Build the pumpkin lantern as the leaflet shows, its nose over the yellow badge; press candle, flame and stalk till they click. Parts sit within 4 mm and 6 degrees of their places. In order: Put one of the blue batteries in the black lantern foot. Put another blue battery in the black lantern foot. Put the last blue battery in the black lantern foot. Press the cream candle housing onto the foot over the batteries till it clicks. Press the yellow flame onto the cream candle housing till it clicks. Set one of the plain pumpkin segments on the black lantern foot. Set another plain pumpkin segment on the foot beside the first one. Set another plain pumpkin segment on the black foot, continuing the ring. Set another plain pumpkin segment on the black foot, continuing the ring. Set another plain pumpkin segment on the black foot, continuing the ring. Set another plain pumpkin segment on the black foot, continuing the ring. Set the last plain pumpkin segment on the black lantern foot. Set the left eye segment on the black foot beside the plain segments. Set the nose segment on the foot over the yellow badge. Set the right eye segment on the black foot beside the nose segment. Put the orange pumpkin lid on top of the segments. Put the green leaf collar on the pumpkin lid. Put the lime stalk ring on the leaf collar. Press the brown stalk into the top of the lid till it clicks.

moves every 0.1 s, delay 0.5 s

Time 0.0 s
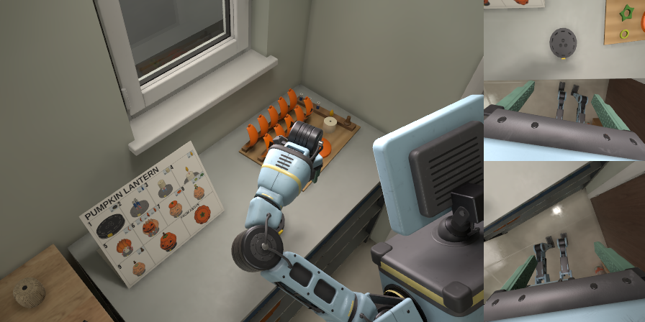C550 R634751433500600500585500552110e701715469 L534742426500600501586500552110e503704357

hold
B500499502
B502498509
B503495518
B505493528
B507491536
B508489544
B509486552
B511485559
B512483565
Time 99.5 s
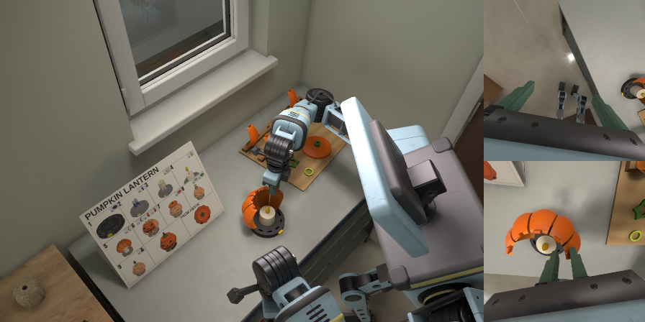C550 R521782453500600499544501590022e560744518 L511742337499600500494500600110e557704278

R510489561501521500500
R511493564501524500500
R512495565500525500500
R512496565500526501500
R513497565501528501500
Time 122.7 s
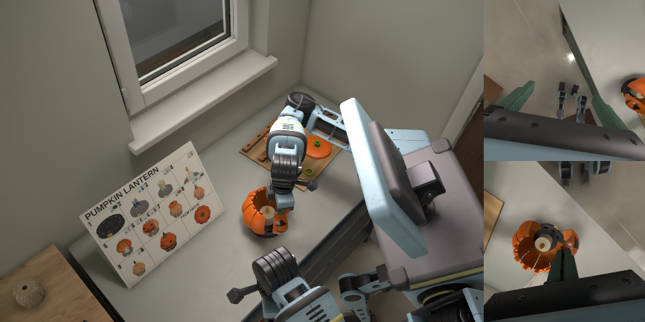C550 R522769423501600499517499402004e539731496 L511742337499600500494500600110e557704278

hold
R500501501
R499502505
R498504510
R498507512
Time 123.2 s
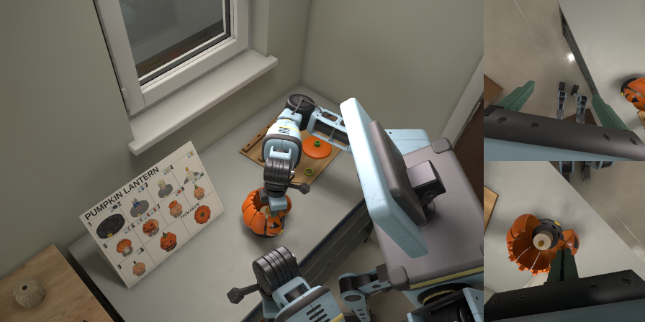C550 R519774425500600499517499402004e540734498 L511741337499600500494500600110e557704278

R498509510
R499510505
R500508502
R500505500
R500502500
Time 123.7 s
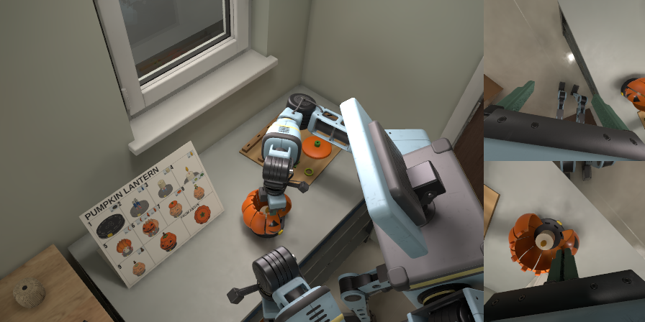C550 R518776427500600499517499401004e541735500 L511742337499600500494500600110e557704278

hold
hold
R500504500
R500508500500500500518
R500507500
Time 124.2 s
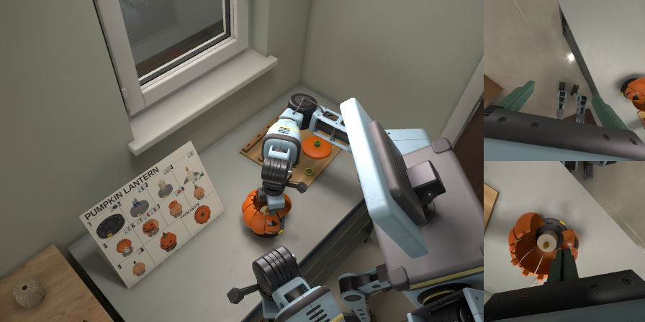C550 R518779429500600499517499401004e543737502 L511742337499600500494500600110e557704278

hold
hold
R500499500
R500492500
R500485501
R501480507500499501500
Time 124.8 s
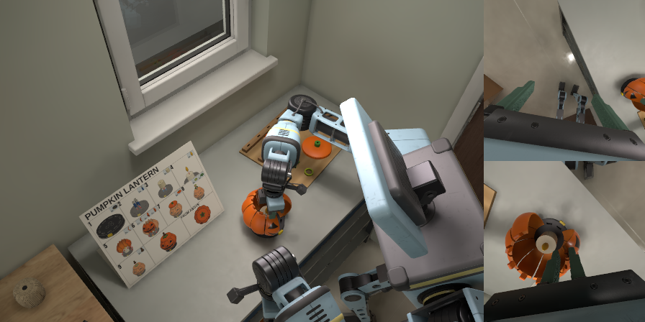C550 R518782429500600499517499401022e543738502 L511742337499600500494500600110e557704278

R504478516500497501500e511487513
R508481533501495500500
R512486549501494500500
R514491559500492500500
R516495564500491500500
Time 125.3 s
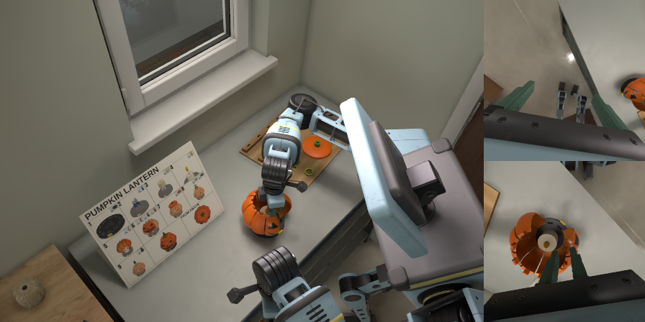C550 R518778430500600499517499401022e543737502 L511742337499600500494500600110e557704278

R517498565501490500500
R517500565501489500500
R516501564501489500500
R517501565501488500500
R518500564502488500500
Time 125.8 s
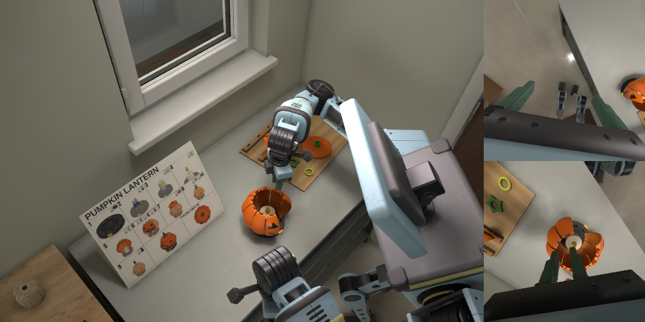C550 R524770453498600499528500404022e557734517 L511741337499600500494500600110e557704278

R519499564502488500500
R520498563501488500500e550502505
R521496563501488500500e545506502
R521496563501488500500
R522495563501488500500
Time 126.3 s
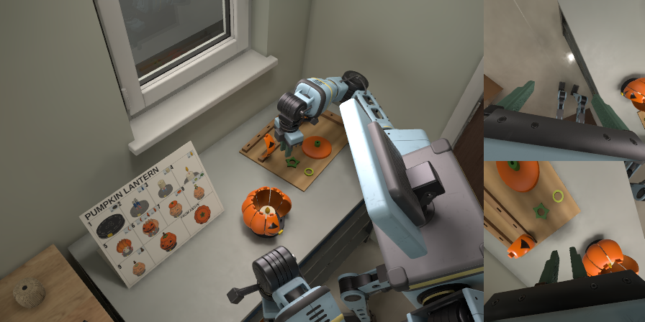C550 R533770488497600500547501412022e590737532 L511742337499600500494500600110e557704278

R522495563501489500500e530493496
R521496563501490500500e527483495
R521497562502491500500e521483495
R520499560502492501500e512492497
R517503553501494501500
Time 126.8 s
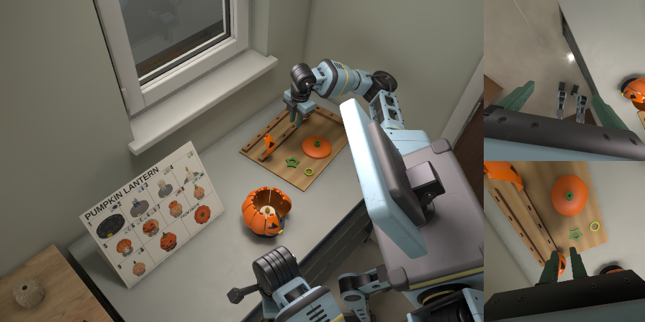C550 R543768523496600500565503424022e615739534 L511742337499600500494500600110e557704278

R514509545501496500500
R510516531
R505520518
R501518508
R500513502
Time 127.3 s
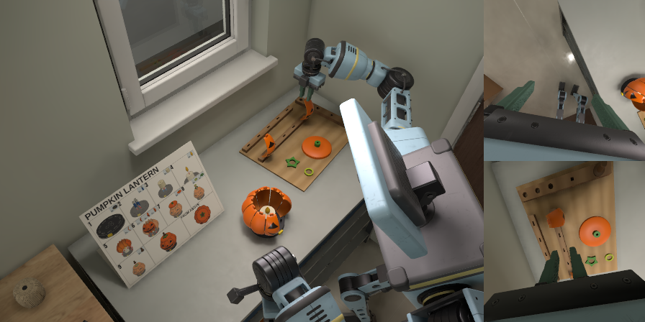C550 R555767556494600501577505436022e628733532 L511741337499600500494500600110e557704278

hold
R499502499
hold
hold
R500505500
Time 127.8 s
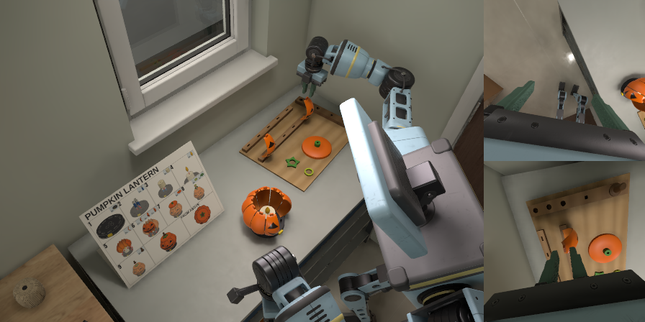C550 R558775568494600502578505438022e629733532 L511742337499600500494500600110e557704278

R500510500
R499511500
R499509500500500500478e498504501
R500506500
hold
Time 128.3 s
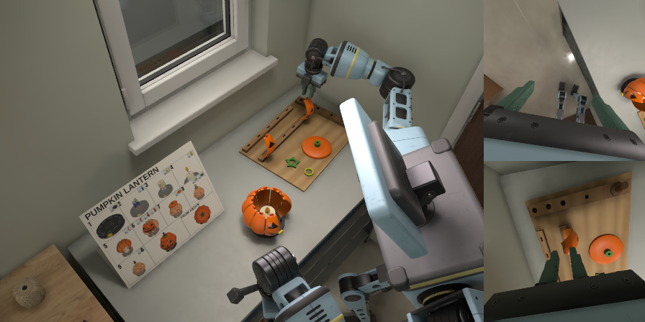C550 R558776568494600502578506438022e629733532 L511742337499600500494500600110e557704278

hold
R500498500
R500493500
R500487500
R500482498
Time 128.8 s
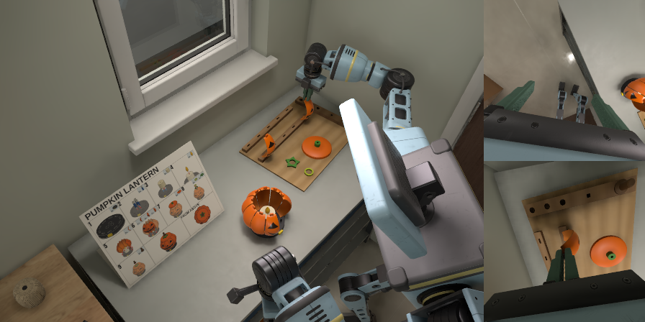C550 R558781568494600502578506438004e629734532 L511742337499600500494500600110e557705278

R498479493
R493480480
R487483467e497501501
R483489453e494503502
R480494444499501500500e492502502
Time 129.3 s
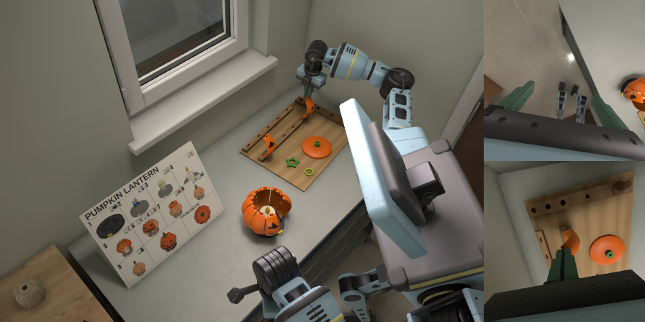C550 R558777568494600502578506438004e629733532 L511741337499600500494500600110e557704278

R481498439499502499500e491500502
R482500437499502499500e486501503
R485501436498502499500e483501503
R487502436498502500500e479502503
R491502435499502499500e477504504
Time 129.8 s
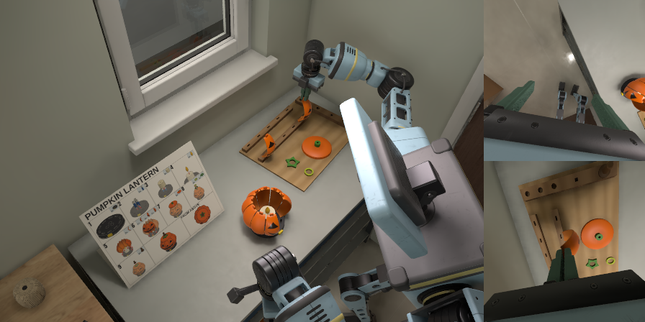C550 R552768551495600503578506438004e628733532 L511741337499600500494500600110e557704278

R494500435499502499500e471504503
R496501435498502499500
R498501435498502499500
R500499435498503499500
R501499434
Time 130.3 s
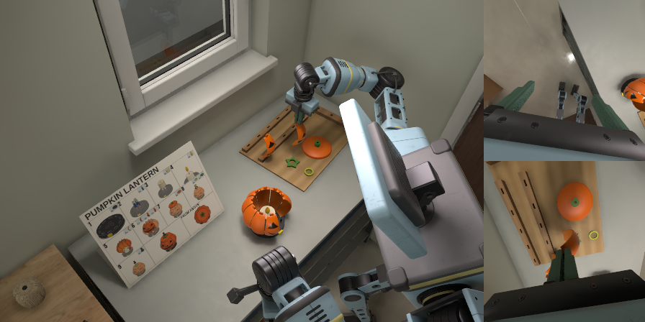C550 R545769521497600501576504435004e620734534 L511742337499600500494500600110e557705278

R501498434499502499500
R499498434e431503481
R495497435499501500500
R491497436499501500500
R487498439e437490457
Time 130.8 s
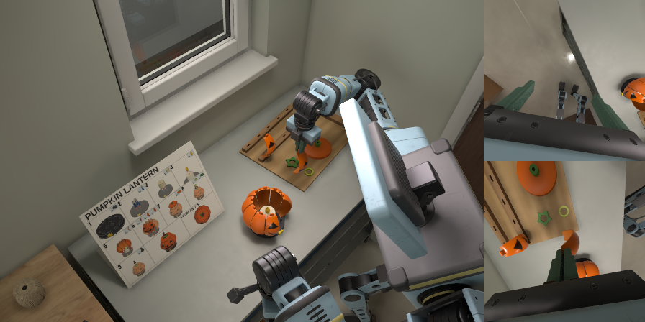C550 R544768482499600500573501432004e600736534 L511741337499600500494500600110e557704278

R482499443e449483459
R479502453e463484465
R477507465e474492472
R478512481e486502485
R482517494e494509493
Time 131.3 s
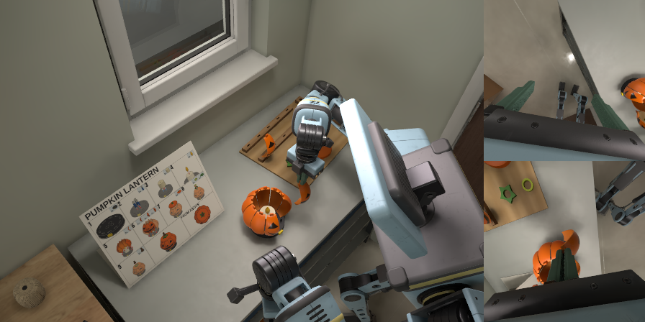C550 R542767448500600500572500431004e563738521 L511741337499600500494500600110e557704278

R488515502e500511501
R493510504e502508503
Re502503503
R499502501
hold
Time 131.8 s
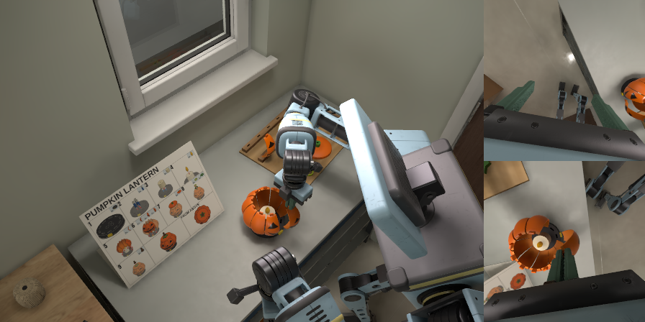C550 R531771429500600500572500430004e544733503 L511742337499600500494500600110e557704278

hold
R496501504
R492504508
R491508508
R493510506
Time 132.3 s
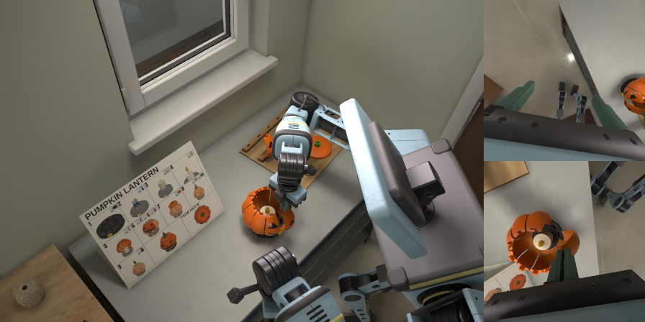C550 R529775430500600499572500430004e544736504 L511742337499600500494500600110e557704278

R496509504
R499508501
R500505500
hold
hold
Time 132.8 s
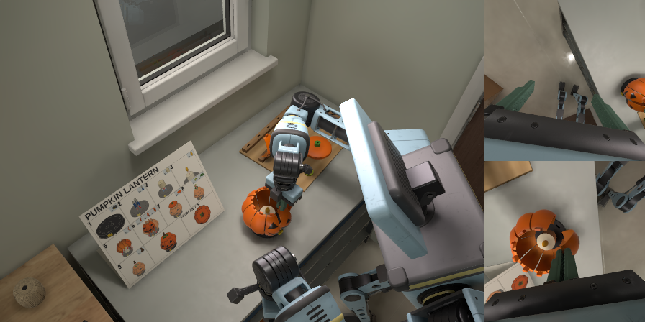C550 R526777432500600499572499430004e545737505 L511742337499600500494500600110e557704278

R500505500
R500509500500500500518
R500507500
hold
hold
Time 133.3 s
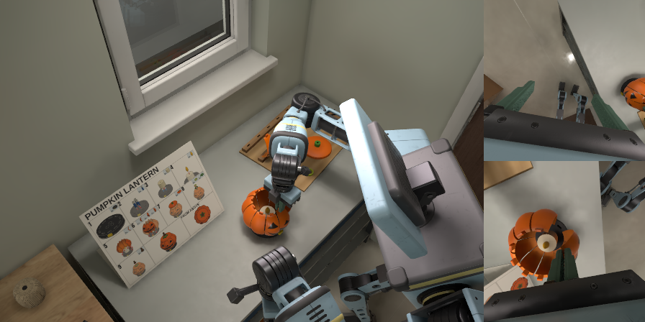C550 R525780433500600499572500430004e546739506 L511742337499600500494500600110e557704278

R500498500
R500492500
R499486501
R499480506
R499477514
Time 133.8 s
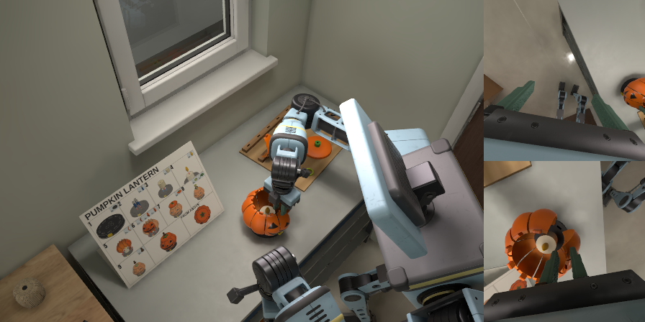C550 R525782433500600499572500430022e546740506 L511742337499600500494500600110e557704278

R496478531501499500500
R494482547501498501500e530491528
R493486558500498501500
R493489563500498501500
R494492564501497501500
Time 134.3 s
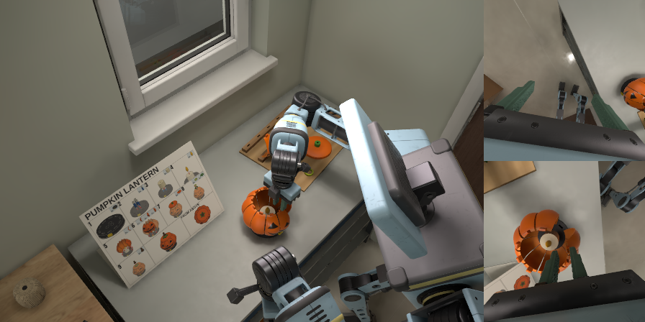C550 R525775435500600499572500430022e546738507 L511742337499600500494500600110e557704278

R495494564502497501500
R496496564502497500500
R496498565501497500500
R495500564501498501500
R495502561501498501500
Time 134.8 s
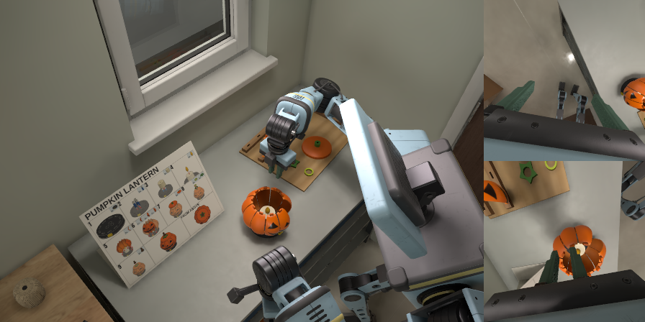C550 R521767463498600500574501433022e563735521 L511741337499600500494500600110e557705278

R495506554501498501500
R496511545
R497517530
R498521516
R499518506
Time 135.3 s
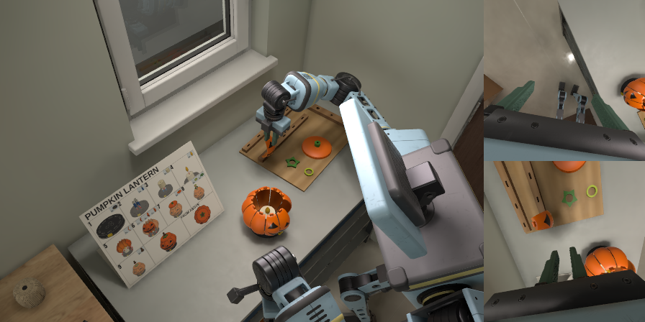C550 R518766497496600501577503436022e583737531 L511741337499600500494500600110e557705278

R500513502
R500507500
hold
hold
R500505499
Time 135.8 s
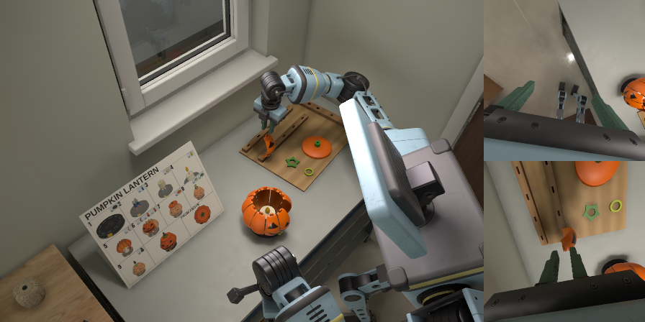C550 R516773515495600501578504438022e591738533 L511742337499600500494500600110e557705278

R500510500
R500511500
R499509500500500500478
hold
hold
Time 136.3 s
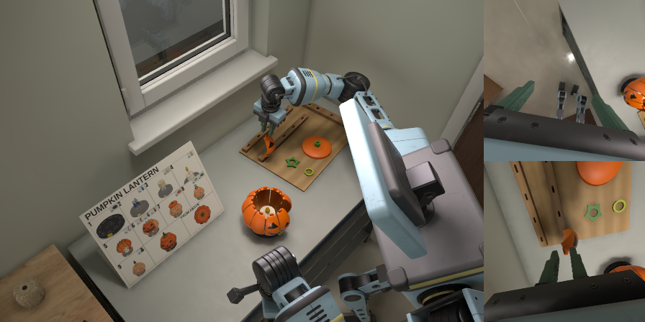C550 R516776515495600501578505438022e592738533 L511742337499600500494500600110e557705278

R500500500
R500499500
R501493500
R501486499
R502480497
